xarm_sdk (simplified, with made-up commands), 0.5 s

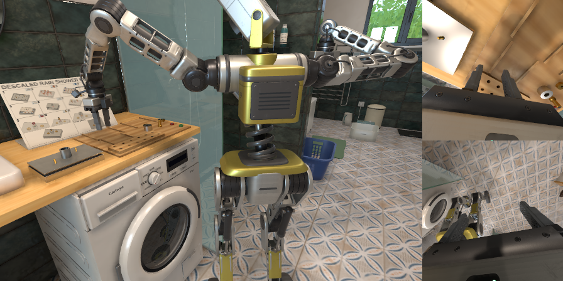R 241 -329 1130, 0 0 -100, 0 -100 0, 110. L 163 616 983, 0 0 -100, 95 -31 0, 41. Base. Camera -744 217 1257, 93 -5 -37, -6 -100 -2
right.set_servo_cartesian([240.9, -329.4, 1129.8, -180.0, -0.1, 0.0])
right.set_gripper_position(850)
left.set_servo_cartesian([162.9, 616.1, 983.1, -179.8, 0.0, 71.8])
left.set_gripper_position(317)
base.move(0.0, 0.0, 0.0)

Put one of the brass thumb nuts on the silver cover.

right.set_servo_cartesian([240.9, -329.3, 1129.8, -179.9, -0.1, 0.0])
left.set_servo_cartesian([273.1, 559.7, 983.2, -180.0, 0.0, 71.8])
